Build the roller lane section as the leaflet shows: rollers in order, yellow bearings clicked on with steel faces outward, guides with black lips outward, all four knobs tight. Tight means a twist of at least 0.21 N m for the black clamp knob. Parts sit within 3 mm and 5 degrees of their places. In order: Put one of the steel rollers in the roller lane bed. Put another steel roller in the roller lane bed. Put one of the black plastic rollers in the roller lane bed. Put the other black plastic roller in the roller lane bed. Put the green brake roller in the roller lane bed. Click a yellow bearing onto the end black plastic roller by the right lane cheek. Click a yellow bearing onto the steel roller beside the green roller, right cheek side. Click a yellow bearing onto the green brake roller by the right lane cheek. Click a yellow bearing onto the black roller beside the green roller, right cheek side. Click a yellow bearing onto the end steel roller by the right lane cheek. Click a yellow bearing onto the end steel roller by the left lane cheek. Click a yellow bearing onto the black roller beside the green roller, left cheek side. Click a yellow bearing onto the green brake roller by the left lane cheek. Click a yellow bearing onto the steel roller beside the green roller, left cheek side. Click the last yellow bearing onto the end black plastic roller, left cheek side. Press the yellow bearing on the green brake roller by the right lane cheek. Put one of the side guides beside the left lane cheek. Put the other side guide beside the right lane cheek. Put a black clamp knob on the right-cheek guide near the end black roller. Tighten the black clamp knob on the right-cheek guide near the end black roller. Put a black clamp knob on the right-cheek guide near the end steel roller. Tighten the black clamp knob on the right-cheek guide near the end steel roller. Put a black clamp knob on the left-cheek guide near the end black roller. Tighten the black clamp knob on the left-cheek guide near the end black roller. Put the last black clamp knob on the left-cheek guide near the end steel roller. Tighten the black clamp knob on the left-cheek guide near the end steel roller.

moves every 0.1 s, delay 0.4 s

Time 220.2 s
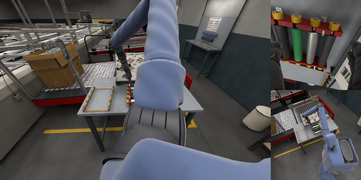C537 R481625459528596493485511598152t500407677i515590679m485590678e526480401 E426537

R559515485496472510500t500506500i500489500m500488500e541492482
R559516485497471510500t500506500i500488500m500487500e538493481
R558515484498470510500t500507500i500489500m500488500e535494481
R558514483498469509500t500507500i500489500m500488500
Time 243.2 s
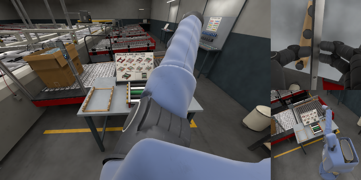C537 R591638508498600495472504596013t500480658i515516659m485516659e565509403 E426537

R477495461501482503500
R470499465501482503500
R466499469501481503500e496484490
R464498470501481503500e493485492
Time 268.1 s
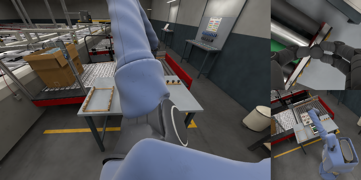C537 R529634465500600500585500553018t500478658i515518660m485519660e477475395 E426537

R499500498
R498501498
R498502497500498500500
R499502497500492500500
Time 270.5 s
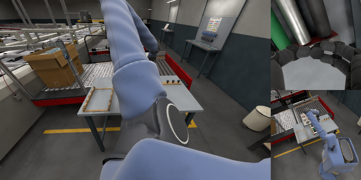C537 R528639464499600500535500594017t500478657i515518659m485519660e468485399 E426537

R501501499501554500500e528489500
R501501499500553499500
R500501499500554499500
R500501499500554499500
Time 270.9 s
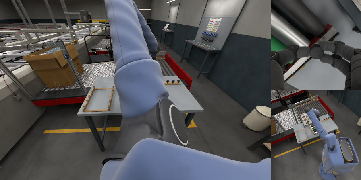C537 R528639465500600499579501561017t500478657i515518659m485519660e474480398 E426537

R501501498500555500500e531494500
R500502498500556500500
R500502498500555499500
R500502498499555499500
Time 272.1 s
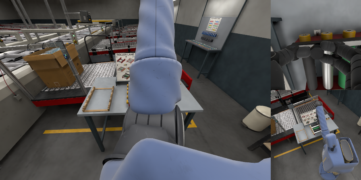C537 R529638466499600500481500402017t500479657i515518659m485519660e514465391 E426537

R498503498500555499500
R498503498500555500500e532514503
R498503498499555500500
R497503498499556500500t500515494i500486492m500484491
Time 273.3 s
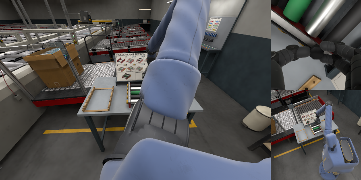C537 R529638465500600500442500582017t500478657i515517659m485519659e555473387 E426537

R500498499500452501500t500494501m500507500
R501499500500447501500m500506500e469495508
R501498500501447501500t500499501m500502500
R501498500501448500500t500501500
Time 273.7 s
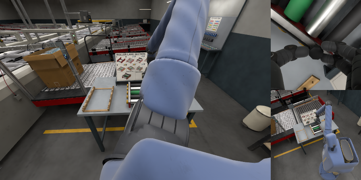C537 R528638464500600500436500577023t500475657i515520659m485521660e553472386 E426537

R501498499500447501500t500502500m500499500e469499509
R501498499500447501500
R501498500501446501500
R501498500501445501500e467503509
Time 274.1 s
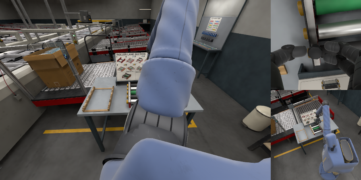C537 R529638465499600500400499503035t500470658i515527660m485528660e542468387 E426537

R501498499500445501500
R500498499500445501500
R500498499501445501500
R501498499501446501500e467509510
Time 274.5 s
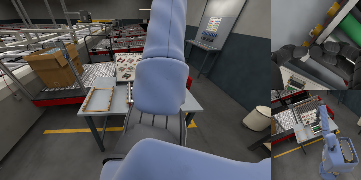C537 R528638465499600500428499430033t500471658i515527660m485527660e528465389 E426537

R501498498500446501500
R500498498500445501500
R501498499501445501500
R502498498501446501500e469516510
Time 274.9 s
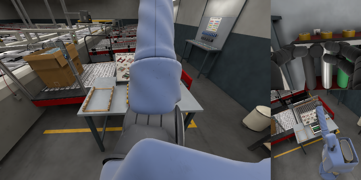C537 R528638465500600499503499400033t500471658i515527660m485527660e514465391 E426537

R501498498500447501500
R500498498500447500500
R501498499500447501500
R501498498500447501500e475520510
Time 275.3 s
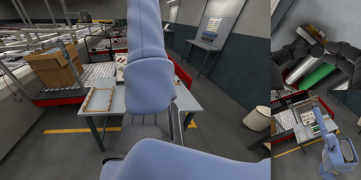C537 R528638465500600500575500434033t500471658i515527660m485527660e499467393 E426537

R502498498500448501500
R501499498500448501500
R501499498500447501500e479523510
R502498498500448501500
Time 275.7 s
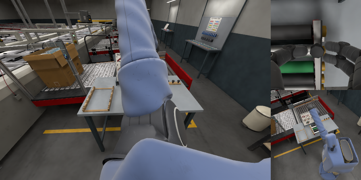C537 R528638465500600500600500497033t500471658i515527660m485527660e485472395 E426537

R502498498500457501500t500508500i500492500m500492500
R501498498500474501500t500501500i500499500m500499500
R501498498500488500500t500506498i500495498m500495498
R501498499t500497500i500496500m500495500
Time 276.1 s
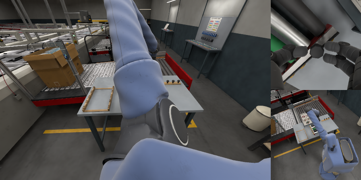C537 R528638464500600500565500576033t500471658i515527660m485527660e473480397 E426537

Ri500496501m500496501
Rt500497501i500502501m500496501
Rt500504499i500498499m500498499
R500499498500511500500t500512495i500493496m500493496e506503504
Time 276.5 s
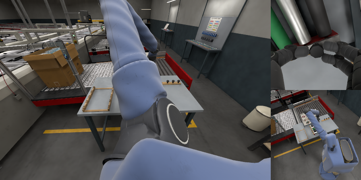C537 R528638464500600500535500594025t500475657i515523659m485523659e468484398 E426537

R500499498500530500500t500518491i500487493m500488493
R500499498501527500500t500515493i500488495
R501498499501512500500t500515493i500488495m500488494
R500498499500502500500t500514493
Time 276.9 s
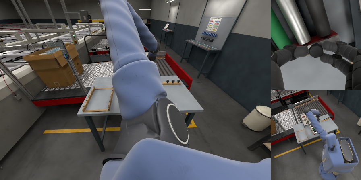C537 R529638464500600500537500593024t500474658i515522659m485520660e468484398 E426537

R500498499t500512494i500489495m500489495
Rt500509496i500492497m500492497
R501499499500506500500
R501499499500526500500
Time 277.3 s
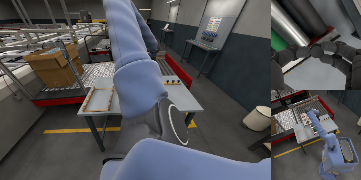C537 R528638464500600500562500578019t500478657i515520659m485519659e471481397 E426537

R500499499500544500500
R501499499500552500500t500511494i500490495m500490495e527490500
R501499499500554499500t500513493i500488494m500488494
R500500499500554499500t500514492m500487494
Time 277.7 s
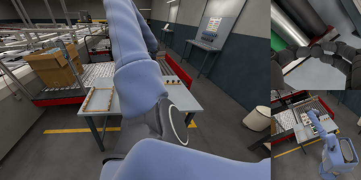C537 R528638464500600500568500573019t500478657i515520659m485519659e472480397 E426537

R500500499501553499500t500516492i500485494m500485494
R501499499501554499500e531493499
R500499499500554500500
R500500499500554500500e532497500
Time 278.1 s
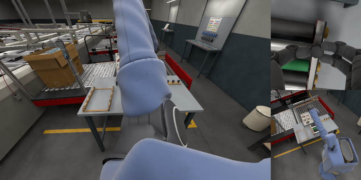C537 R528638465500600499600500505019t500478657i515520658m485519659e483474395 E426537

R500500498501554499500
R500500498500554499500
R500501498500554500500e534501501
R500501498500553499500
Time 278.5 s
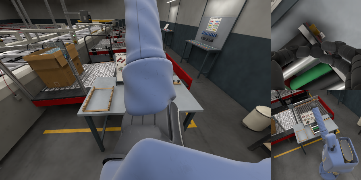C537 R528638465500600499573500432018t500478657i515519659m485518659e497468393 E426537

R500501498500554499500
R499501498500554499500
R500501497501554499500e533507502
R499501497501553499500
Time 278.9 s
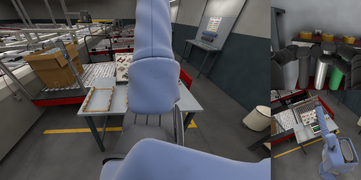C537 R529638465500600500501500400018t500478657i515519659m485518659e510465391 E426537

R499501497500554499500e531511503
R499502497500554500500
R498502497500554499500e530514503
R498501497500554499500
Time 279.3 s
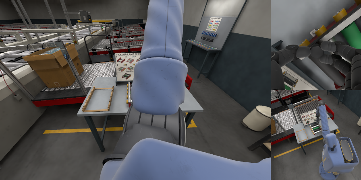C537 R529638465500600500429500430018t500478657i515519659m485518659e525465389 E426537

R498502497500554499500e528516504
R498502497500554499500
R497502497500553499500
R497502497500551500500t500514494i500490495m500489495e525519504
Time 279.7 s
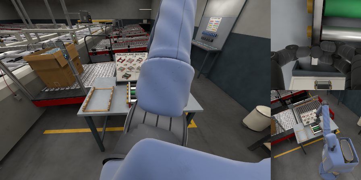C537 R529638465500600500400500504018t500477657i515518659m485518659e539467388 E426537

R497502497500538500500t500505498i500496498m500496498
R497503497499520499500t500499500i500501500m500500501
R497503498499502499500t500498500i500502500m500501500
R497503498500488500500t500497500i500503500m500502500
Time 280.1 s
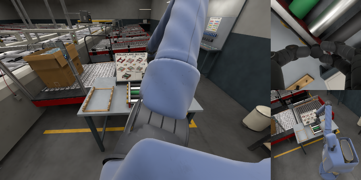C537 R529638465500600500433500574018t500477657i515518659m485518659e552471387 E426537

R498502498500471500500t500496500i500504500m500504500
R500500498500455500500t500495501i500506500m500507500
R501499499500448500500t500495502i500505501m500507501e469493508
R501498500500447501500t500499501
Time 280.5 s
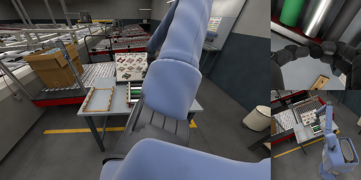C537 R529638465500600499454500589021t500476657i515520659m485519659e557474387 E426537

R501497500500447501500m500502501e469495508
R502498500501448501500t500502500
R502498499501447501500m500499500e468498508
R501498499500446501500
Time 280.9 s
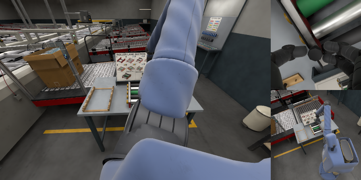C537 R528639464500600499413501549032t500471658i515525659m485526659e548470387 E426537

R500498500500446501500
R500498500500446501500e468504509
R501498499500446501500
R501498499500445501500
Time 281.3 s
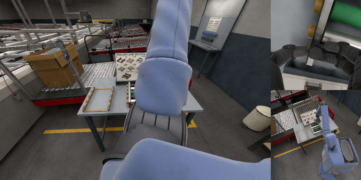C537 R529639465500600500407500463033t500471659i515526660m485528660e535466389 E426537

R501498499500445501500e468507509
R501498499501446501500
R501498499501446501500
R500498498500445501500e469512510
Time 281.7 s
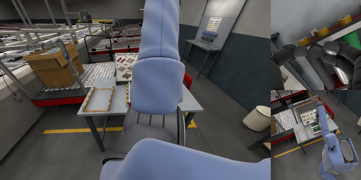C537 R528639465500600499464499407032t500472659i515526660m485527660e520465390 E426537

R500498498500445501500
R501498498500446501500
R501498498500446501500e472517510
R501498498500447501500
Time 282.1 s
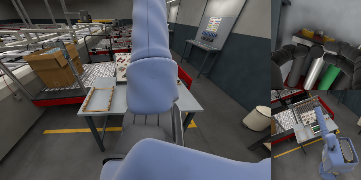C537 R528639465500600500543500410032t500472659i515526660m485527660e506466392 E426537

R501498499500448501500
R501498499500448501500e475520510
R502498498500448500500
R501498498500448500500
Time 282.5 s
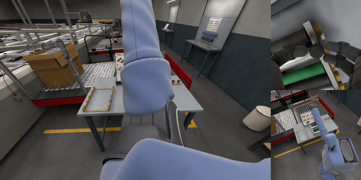C537 R528639465500600500595500469032t500472659i515526660m485527660e491470394 E426537

R501498498500448501500
R502498498500450501500t500504500i500496500m500496500e483523510
R502498498500465501500t500507500i500494500m500493500
R501499498499482501500t500504498i500497499m500496498
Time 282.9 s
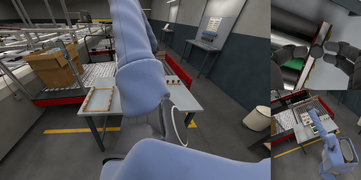C537 R528638464501600500589499545032t500472659i515526660m485527660e478476396 E426537

R501499499500493500500t500509495i500493497m500492496
R501498499500498500500t500514492i500489494m500489494
Rt500516492i500488495m500489495
Rt500516492i500487495m500488495
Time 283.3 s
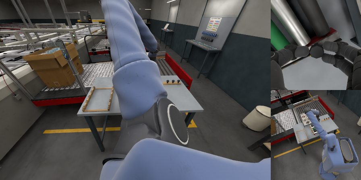C537 R529638464500600500549500587027t500475659i515524660m485524660e470483397 E426537

R501497499500504500500t500516492i500487495m500487495
R501498499500522500500t500517492
R501498499500541500500e522491501
R501498499501551500500t500517491
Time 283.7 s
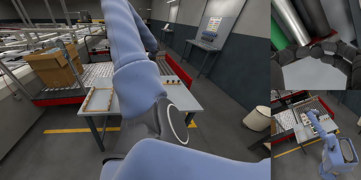C537 R528639464500600500543500590020t500478657i515521658m485521658e469483398 E426537

R501499500501552500500
R501499499500551500500e529490500
R501499499500552500500
R501499499500553499500
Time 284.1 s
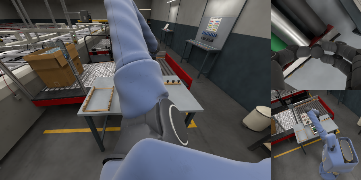C537 R528638464500600500576500565020t500478658i515520659m485520659e474480397 E426537

R501499499500554499500e530493500
R501499498500555499500
R501500498501555500500
R501500498501554500500e534497500
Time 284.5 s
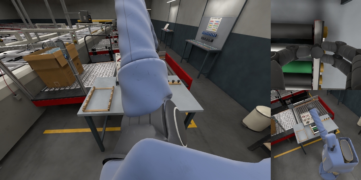C537 R528638465500600500600500494020t500478658i515520659m485520659e485473395 E426537

R501500498500554499500
R500500497500554499500
R500500497500554500500e534502501
R500500497500555500500
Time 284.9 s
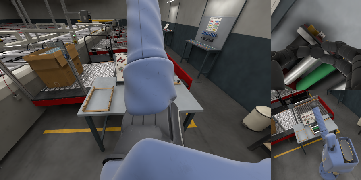C537 R528638465500600500564500423020t500478658i515520659m485520659e499468393 E426537

R500500497500554499500
R499501497500555499500e533507501
R499501497500554499500
R498501497500554499500
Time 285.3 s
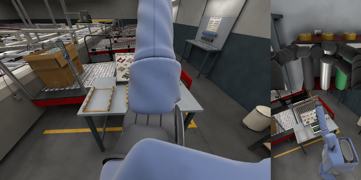C537 R529638465500600499489499401020t500478657i515520659m485520659e512465391 E426537

R498501497500554499500e532511502
R498501497500555499500
R497501497500554499500e530514503
R497501497500554499500i500487493
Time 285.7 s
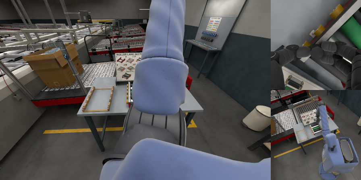C537 R529638465500600499420500440020t500478657i515520659m485520659e527465389 E426537

R496501497500554499500e528517504
R496501498500553499500e526517504
R496501498500552499500t500516492i500487494m500488495e525518504
R496501498500541499500t500508496i500494497m500494498e519517505
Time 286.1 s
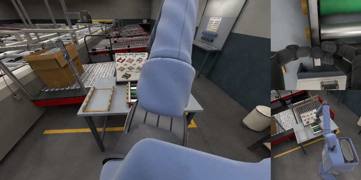C537 R529638465500600499402500518020t500478658i515520659m485520659e541468388 E426537

R497501498500524500500t500499500i500499500m500499500e510513506
R497501499500506500500t500498500i500501500m500501500
R497501499500493500500t500498500i500503500m500503500
R498501499500476500500t500497500i500504500m500504500
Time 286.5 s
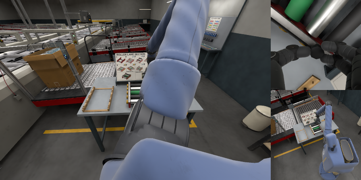C537 R529638465500600500442500582020t500478658i515520659m485520659e554472387 E426537

R500500499500459500500i500504500
R501499500500450500500t500498500e470494508
R501498500500448500500
R501498500501448501500i500501500m500501500
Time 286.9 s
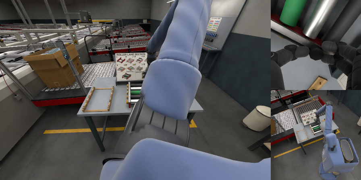C537 R528639464499600499446500584025t500475658i515522659m485523659e556474387 E426537

R501497500500448501500e470497507
R502497499500447501500t500501500
R501498499500447501500e468499508
R501499499500445501500t500500501i500501501m500501501
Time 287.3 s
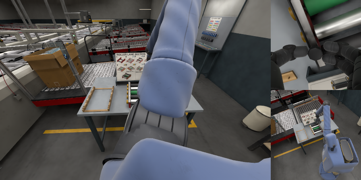C537 R528639464501600499404501526030t500472658i515525659m485525659e545470388 E426537

R500498500500445501500
R500498500500446501500e468504509
R500498499500445501500
R501498498500445501500i500501500
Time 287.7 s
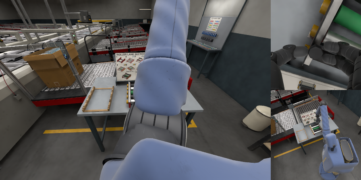C537 R529639465501600499414500449031t500472658i515525659m485526659e532466389 E426537

R501498499501445501500e468508509
R501498499501445501500
R500498498500445501500
R500498498500445501500e470514510
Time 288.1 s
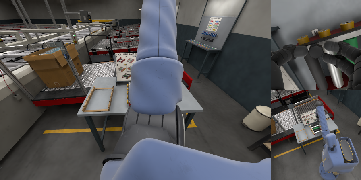C537 R528639465501600499479499402032t500472659i515526660m485526660e517465391 E426537

R501498499500446501500
R501498498500447501500
R501498498500447501500
R501498498500448501500e473519510
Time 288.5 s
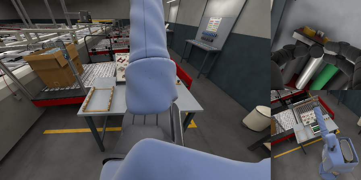C537 R528639465500600500557500418032t500472659i515527660m485526660e503467392 E426537

R501498498500448500500
R501498499500448500500
R502498498500448501500
R502498498499447501500e480523511
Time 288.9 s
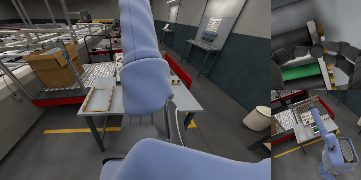C537 R528639465500600500599500484032t500472659i515527660m485526660e490471394 E426537

R502498498499448501500t500502500i500499500m500499500
R501498499500460501500t500510500i500490500m500490500
R501499498500477501500t500512500i500488500m500488500
R501498498500490500500i500489500
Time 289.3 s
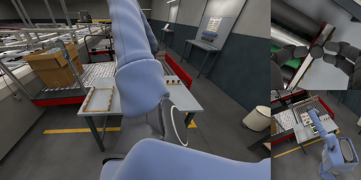C537 R528639464500600500581500558032t500472659i515527660m485526660e477477396 E426537

R502498499500497500500t500501497i500501499m500498498
Rt500508492i500496495m500493494
Rt500515488i500491492m500487491
R501499498500501500500
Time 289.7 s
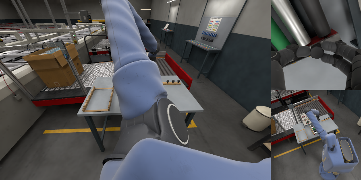C537 R528639464500600500543500590021t500478660i515520661m485522661e470483398 E426537

R501497498500516500500t500518491i500488495m500485493e508501503
R501497499500536500500t500517492m500485494
R501497499501549500500
R501498499501552500500e529487499
